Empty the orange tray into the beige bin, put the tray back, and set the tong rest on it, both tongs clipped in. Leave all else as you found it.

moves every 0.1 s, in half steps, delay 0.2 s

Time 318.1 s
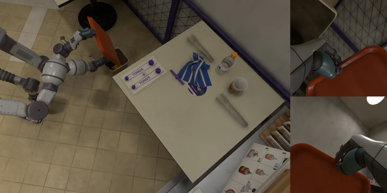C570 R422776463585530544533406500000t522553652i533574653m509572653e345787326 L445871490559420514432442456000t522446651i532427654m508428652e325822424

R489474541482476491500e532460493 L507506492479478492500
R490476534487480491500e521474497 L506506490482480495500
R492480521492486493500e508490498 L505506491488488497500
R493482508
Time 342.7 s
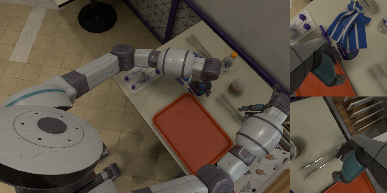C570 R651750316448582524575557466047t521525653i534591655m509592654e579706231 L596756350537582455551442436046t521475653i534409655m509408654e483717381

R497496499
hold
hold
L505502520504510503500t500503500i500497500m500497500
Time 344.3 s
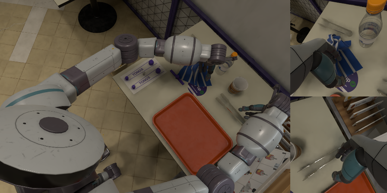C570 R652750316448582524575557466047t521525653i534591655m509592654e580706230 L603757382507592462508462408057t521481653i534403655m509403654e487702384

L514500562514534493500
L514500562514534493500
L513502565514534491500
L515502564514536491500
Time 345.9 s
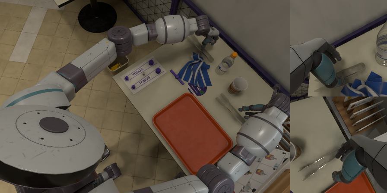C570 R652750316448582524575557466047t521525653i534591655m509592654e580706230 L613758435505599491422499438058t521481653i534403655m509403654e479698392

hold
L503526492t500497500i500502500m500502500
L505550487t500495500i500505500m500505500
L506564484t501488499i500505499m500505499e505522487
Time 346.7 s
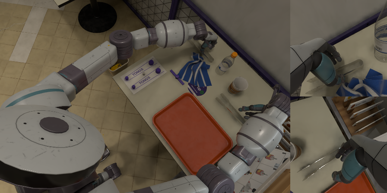C570 R652750316448582524575557466047t521525653i534591655m509592654e580706230 L614769433507599492420500440045t522473653i534408654m509407654e480703389

L500530500t500501500
L501518502
hold
hold
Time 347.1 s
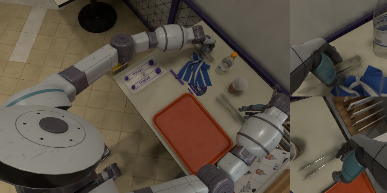C570 R652750316448582524575557466047t521525653i534591655m509592654e580706230 L614777433507599492420501440047t521476653i534408655m509408654e482706387

hold
L500502500t500497500i500504500m500503500
Lt500496500i500505500m500504500
Lt500496500i500505500m500504500
Lt500496500i500505500m500504500
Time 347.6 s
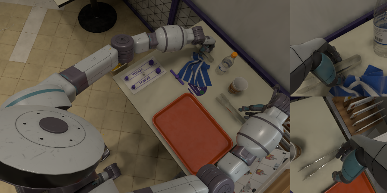C570 R652750316448582524575557466047t521525653i534591655m509592654e580706230 L614778433507599492420501440047t521476653i534409655m509408654e482707387

Lt500497500i500505500m500504500
Lt500497500i500506500m500504500
Lt500497500i500506500m500504500
Lt500501500i500503500m500504500
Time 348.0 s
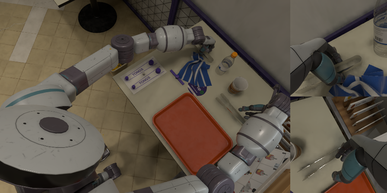C570 R652750316448582524575557466047t521525653i534591655m509592654e580706230 L614778433507599492420501440036t522471653i534415655m509414654e482707387

Li500500499m500504500
Lm500504500
Lt500499500i500501500m500499500
Lt501488498i499507499m500504498
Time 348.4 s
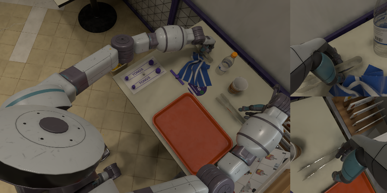C570 R652750316448582524575557466047t521525653i534591655m509592654e580706230 L614778433507599492420501440032t521471653i534419655m509418654e482707387

Lt502476494i498512497m499509496
Lt503469491i498515495m499514495
Lt503476492m499510496
Lt503478492i499513496m500510496
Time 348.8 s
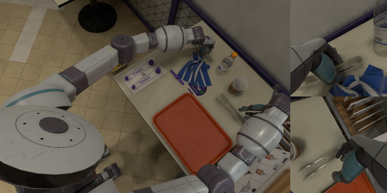C570 R652750316448582524575557466047t521525653i534591655m509592654e580706230 L614778433507599492420501440022t521464652i533423654m509422653e482707387

Lt503477492i498514496
Li498514496m499511496
Lm499511496
L499498498
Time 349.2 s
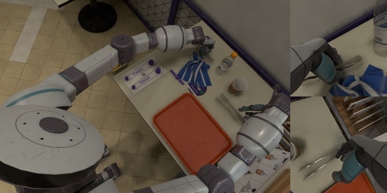C570 R652750316448582524575557466047t521525653i534591655m509592654e580706230 L614778433507599492420501440016t522460651i533424654m509424652e482707387

L499486498
L498472501
L501456502
L499446503
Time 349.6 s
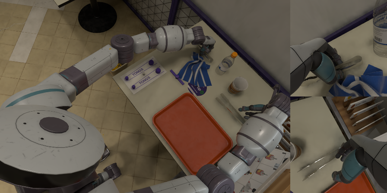C570 R652750316448582524575557466047t521525653i534591655m509592654e580706230 L614777433507599492420501440016t522460651i533424654m509424653e481707387

L500436500
L500432500e495464518
L499440498
L498452501
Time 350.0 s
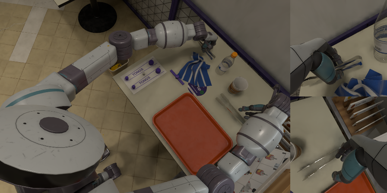C570 R652750316448582524575557466047t521525653i534591655m509592654e580706230 L614766433507599492420501439016t522460651i533424654m509424653e479703390

L499478498
hold
L502500499
hold
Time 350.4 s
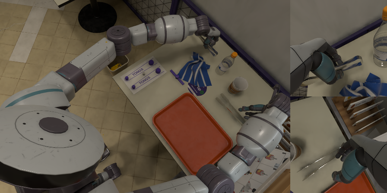C570 R652750316448582524575557466047t521525653i534591655m509592654e580706230 L614757433507599492420501439016t522460651i533424654m509424653e478698392

L495498498501502502500
L469496491501512502500
L438494481500524500500
L411494476500532500500
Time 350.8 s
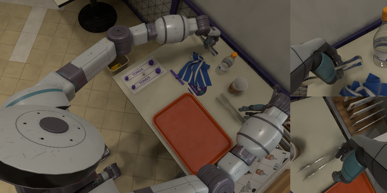C570 R652750316448582524575557466047t521525653i534591655m509592654e580706230 L614757432507599492420500440016t522460651i533424654m509424653e478698393

L399494471500538500500e387510556
L395494466498540501500e386504550
L394496464498540501500e391504541
L396494463496540502500e396502532
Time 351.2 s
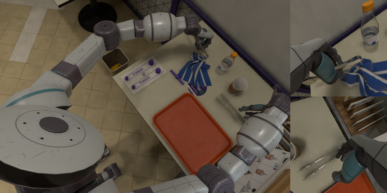C570 R652750316448582524575557466047t521525653i534591655m509592654e580706230 L598756427505600492409501458016t522460651i533424654m509424653e459700403

L394496464496542502500e402500527
L394494464498542501500e404498522
L395496466498540501500e408496517
L395494466496540502500e413494513
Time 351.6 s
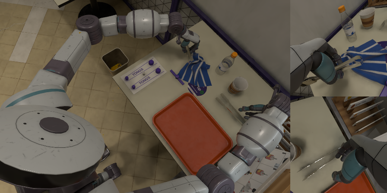C570 R652750316448582524575557466047t521525653i534591655m509592654e580706230 L576755419502600491401501485016t522460651i533424654m509424653e437701410

L394496464497540504500e416492509
L394494464499542503500e419490508
L394496464498542501500e420490505
L395494466498540501500e423488501
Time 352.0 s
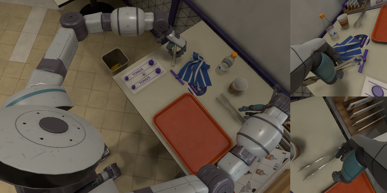C570 R652750316448582524575557466047t521525653i534591655m509592654e580706230 L554754412499600491401500514016t522460651i533424654m509424653e418699413

L395494466498540501500e427484500
L394494464499540503500e430482498
L393498462497542504500e434482496
L396494463498542501500e433478494
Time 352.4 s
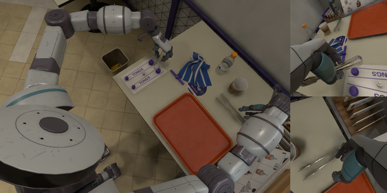C570 R652749316448582524575557466047t521525653i534591655m509592654e580706230 L533752404497600493409500542016t522460651i533424654m509424653e401696414

L396496463498540501500e437478493
L397500465499538503500e438476492
L405508468499536503500
L437528479498526501500
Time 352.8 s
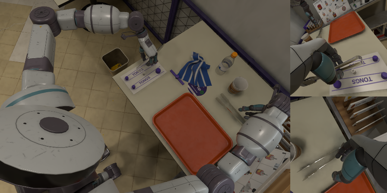C570 R652750316448582524575557466047t521525653i534591655m509592654e580706230 L511752397495600494425500566016t522460651i533424654m509424653e386692413

L473544491
L493538499
L500516500499500503500
hold
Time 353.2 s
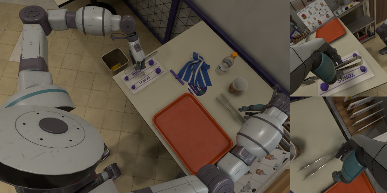C570 R652750316448582524575557466047t521525653i534591655m509592654e580706230 L497756392494600495438500579016t522460651i533424654m509424653e378690411

hold
hold
hold
L496518500501500497500
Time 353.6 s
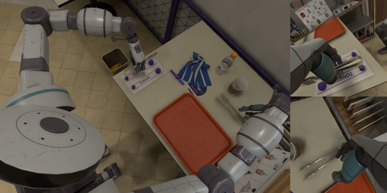C570 R652750316448582524575557466047t521525653i534591655m509592654e580706230 L497758392492600495438500579016t522460651i533424654m509424653e379691411

L493536499504500494500
L490540498504500494500
L493534499504500494500
L495528498504500494500
